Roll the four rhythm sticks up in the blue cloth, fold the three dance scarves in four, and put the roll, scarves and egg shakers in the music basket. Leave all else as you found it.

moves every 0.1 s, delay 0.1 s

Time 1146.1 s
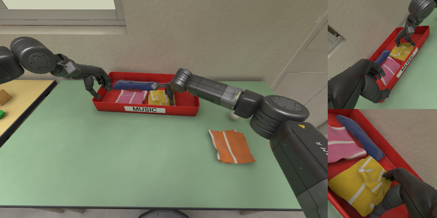C547 R509625382499600502479498598096t515489623i521604625m504605625r487607621l472603603e575571306 L441587353508600502453505412035t515478624i521428625m504428625r487427622l473425609e377540269 E500540

R498492500499503500500t500506502i500495502m500499501r500492500l500495503
R498492502500504500500t500503501i500495501m500498500r500498500l500501500
R497492502500505499500t500505500i500495500m500495500r500496500l500498501
R497492503499505499500m500492500r500495500l500496502
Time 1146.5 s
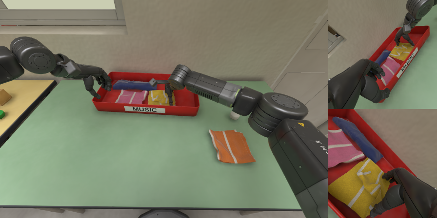C547 R508622383500600501484499599092t515494625i521599626m504603625r487601621l472601604e573570307 L441587353508600502453505412035t515478624i521428625m504428625r487427622l473425609e377540269 E500540

R495493503499504500500i500497499m500495500r500495500
R496495503500504500500t500504500i500496500m500495500r500495500l500495502
R495496502500505500500t500506500i500495500m500495500r500495500l500496502
R495497503500505500500t500506500i500494500m500495500r500495500
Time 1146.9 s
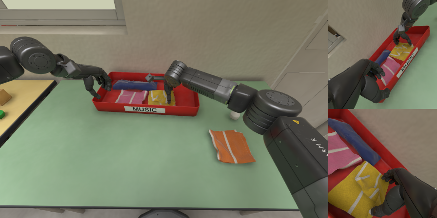C547 R506619384500600500490500600081t515498624i521594625m504595625r488595621l472594607e569568308 L441587353508600502453505412035t515478624i521428625m504428625r487427622l473425609e377540269 E500540

R495497503500505500500t500505500i500495500m500495500r500495500l500496502
R494498503500505500500t500505500i500495500m500495500r500495500l500493501
R494498504500506500500t500505500i500494500m500495500r500495500l501496501
R493498504500505500500t500505500m500495500r500495500l500497500
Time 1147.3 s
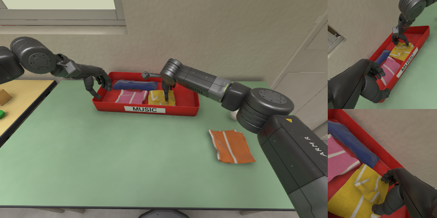C547 R503618386500600499498501600068t515505624i521588625m504589625r488588621l472587610e565567309 L441587353508600502453505412035t515478624i521428625m504428625r487427622l473425609e377540269 E500540

R493497504500505500500t500505500i500495500m500495500r500495500l500501499
R493498504500505500500t500505500i500495500m500495500r500495500l499497499
R493498504500505500500t500505500i500495500m500495500r500495500l499497498
R493499505500505500500t500504500i500495500m500495500r500495500l499496498
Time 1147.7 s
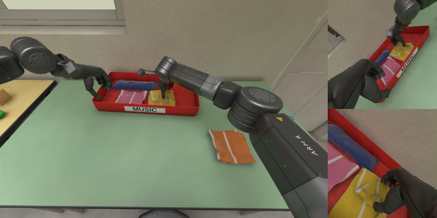C547 R500617388500600499505501600056t515511624i521581625m504583625r488582621l473582611e558566309 L441587353508600502453505412035t515478624i521428625m504428625r487427622l473425609e377540269 E500540

R493499505500506500500t500504500i500495500m500495500r500495500l500500499
R494499505500506500500t500504500i500495500m500495500r500495500l500496500
R494500504500506500500t500504500i500495500m500495500r500495500l500495500
R494501504500506500500t500508500i500495500m500495500r500495500
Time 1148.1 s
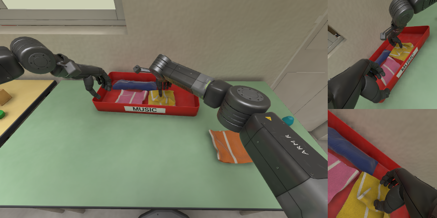C547 R497617390500600498513502599045t515516624i521575625m505577625r488576621l473578609e551566309 L441587352508600502453505412035t515478624i521428625m504428625r487427622l473425609e377540269 E500540

R494503504500507500500t500504500i500495500m499495500r500495500l500495500
R495504505500507500500t500504500i500495500m499495500r500495500l500495500
R496506504500506500500t500504500i500496500m500495500r500495500l500495500
R497506503500505500500t500504500i500496500m500495500r500495500l500496500
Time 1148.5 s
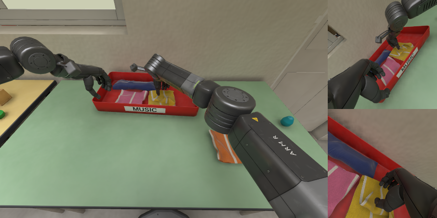C547 R495618392500600498522502597034t515521624i521569625m504570625r488570621l472571609e542565308 L441587353508600502453505412035t515478624i521428625m504428625r487427622l473425609e377540269 E500540

R497505503500505500500t500504500r500497500
R498503502t500504500
R499501500501502500500i500498500
Rt500501500i501500500
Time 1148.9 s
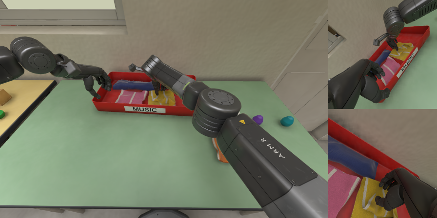C547 R494620393499600498528503596025t515526624i521566625m504566625r488566621l472568609e533565305 L441588353508600502453505412035t515478624i521428625m504428625r487427622l473425609e377540269 E500540

R502501499t500503500i500499500m500499500
Rt500501500i500501500
hold
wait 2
R501501499
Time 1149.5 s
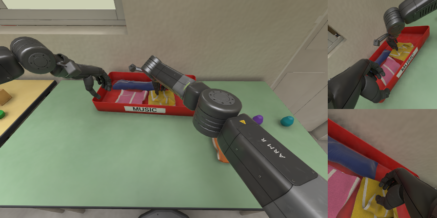C547 R494620393500600498528502596023t515528624i521566625m504565625r488566621l472568609e533565306 L441588353508600502453505412035t515478624i521428625m504428625r487427622l473425609e377540269 E500540

R501502499
R502504499
R502505499
R503506499
